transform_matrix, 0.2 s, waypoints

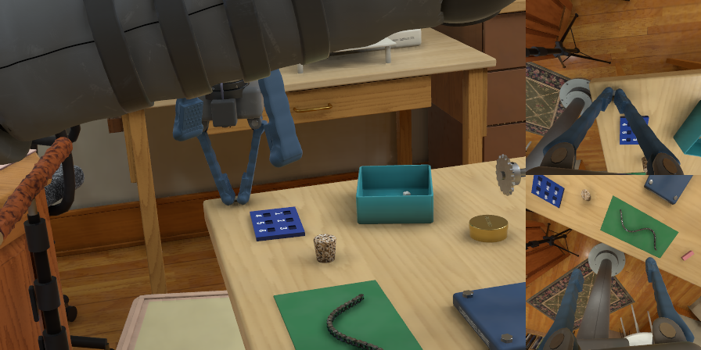R 399 -115 215, 0 0 -100, 12 -99 0, 124. L 608 200 13, 0 0 -100, 74 -67 0, 4. Camera -53 -780 468, 55 76 -34, 79 -61 -8
right matrix: 0.993 0.119 -0.001 0.399 0.119 -0.993 0.002 -0.115 0.000 -0.002 -1.000 0.215; gripper: 0.124
left matrix: 0.669 0.744 0.004 0.608 0.744 -0.669 -0.003 0.200 0.001 0.005 -1.000 0.013; gripper: 0.004

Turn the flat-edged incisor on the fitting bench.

right matrix: 0.993 0.119 -0.001 0.400 0.119 -0.993 0.001 -0.115 0.000 -0.002 -1.000 0.215
left matrix: 0.456 0.890 0.003 0.598 0.890 -0.456 -0.005 0.208 -0.003 0.005 -1.000 0.011; gripper: 0.006
